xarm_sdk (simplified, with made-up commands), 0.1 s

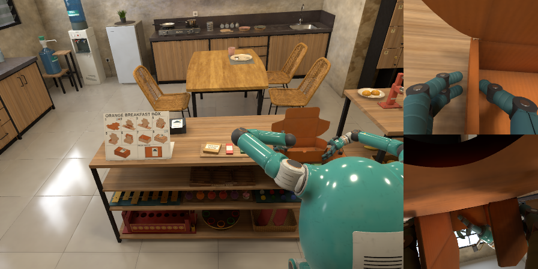R 583 -88 826, -11 92 -38, -99 -6 15, 126, tips 0 -82 141, 12 77 145, -12 81 142. L 614 128 834, 69 -5 -72, -2 -100 5, 23, tips 0 20 145, 12 -20 146, -12 -19 146. Base. Camera -726 520 1813, 84 6 -54, 3 -100 -6
right.set_servo_cartesian([583.1, -87.9, 826.4, 158.6, 66.2, -106.3])
right.set_gripper_position(850)
right.move_thumb(0.0, -81.7, 141.4)
right.move_index(11.5, 77.3, 144.5)
right.move_middle(-11.5, 81.5, 141.6)
left.set_servo_cartesian([614.4, 127.6, 833.6, 176.2, -44.0, 1.7])
left.set_gripper_position(153)
left.move_thumb(0.0, 20.2, 144.8)
left.move_index(11.5, -19.9, 146.2)
left.move_middle(-11.5, -19.4, 146.4)
base.move(0.0, 0.0, 0.0)

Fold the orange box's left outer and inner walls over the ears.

right.set_servo_cartesian([583.3, -88.0, 826.4, 158.8, 66.1, -106.2])
right.move_thumb(0.0, -72.8, 145.3)
right.move_index(11.5, 69.7, 147.4)
right.move_middle(-11.5, 74.9, 144.4)
left.set_servo_cartesian([610.5, 127.9, 858.1, 174.8, -39.9, 2.4])
left.set_gripper_position(159)
left.move_thumb(0.0, 20.3, 144.9)
left.move_index(11.5, -19.7, 146.2)
left.move_middle(-11.5, -19.3, 146.2)
